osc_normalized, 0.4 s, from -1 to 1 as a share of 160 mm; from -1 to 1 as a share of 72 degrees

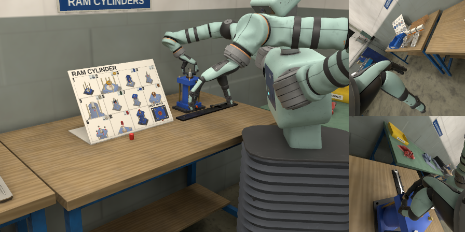R 422 -517 157, 0 0 -100, -99 10 0, 4, tips 14 27 90, 15 51 92, 6 37 62. L 328 436 308, 0 0 -100, -94 -35 0, 81, tips 13 10 103, 18 -89 104, 3 -90 105. Base. Camera 346 1295 576, 8 -94 -33, -100 -9 1

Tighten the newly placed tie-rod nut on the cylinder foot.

[0.008, -0.002, 0.001, -0.002, -0.002, -0.487, 0.99, 0.005, 0.045, -0.015, 0.005, -0.040, -0.015, 0.000, 0.000, -0.026, 0.001, 0.003, -0.002, 0.000, 0.000, 0.000, -1.00, 0.000, 0.000, 0.000, 0.000, 0.000, 0.000, 0.000, 0.000, 0.000, 0.000, 0.000, 0.000]
